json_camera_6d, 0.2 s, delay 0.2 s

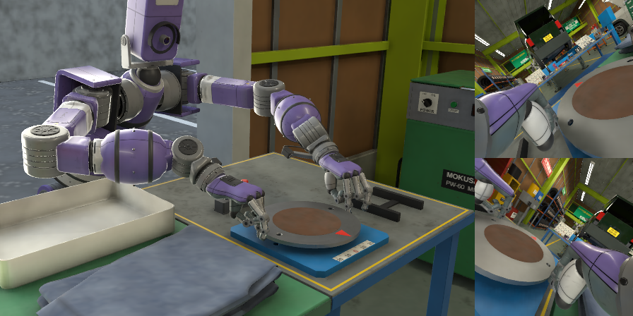R 44 154 1084, 32 94 5, 77 -23 -60, 0, tips 21 44 81, 17 47 124, 6 44 74, -11 73 122. L 254 118 1205, 19 98 -7, -45 15 88, 0, tips 22 -44 80, 17 -47 124, 6 -44 75, -11 -71 121. Base. Camera 505, 1 -96 -30
{"right": {"position": [0.044, 0.154, 1.084], "rotation": [0.551, -0.234, 0.801, 0.769, -0.230, -0.596], "gripper": 0.000, "thumb": [0.021, 0.044, 0.081], "index": [0.017, 0.047, 0.124], "middle": [0.006, 0.044, 0.074], "ring": [-0.011, 0.073, 0.122]}, "left": {"position": [0.254, 0.118, 1.205], "rotation": [-0.870, 0.137, -0.474, -0.455, 0.149, 0.878], "gripper": 0.000, "thumb": [0.022, -0.044, 0.080], "index": [0.017, -0.047, 0.124], "middle": [0.006, -0.044, 0.075], "ring": [-0.011, -0.071, 0.121]}, "base": [0.000, 0.000, 0.000]}

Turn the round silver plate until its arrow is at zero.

{"right": {"position": [0.044, 0.151, 1.095], "rotation": [0.541, -0.241, 0.806, 0.774, -0.232, -0.589], "gripper": 0.000, "thumb": [0.021, 0.044, 0.081], "index": [0.017, 0.048, 0.125], "middle": [0.006, 0.044, 0.074], "ring": [-0.011, 0.073, 0.122]}, "left": {"position": [0.249, 0.121, 1.196], "rotation": [-0.875, 0.129, -0.467, -0.449, 0.150, 0.881], "gripper": 0.000, "thumb": [0.023, -0.044, 0.080], "index": [0.017, -0.048, 0.125], "middle": [0.006, -0.044, 0.075], "ring": [-0.011, -0.071, 0.121]}, "base": [0.000, 0.000, 0.000]}
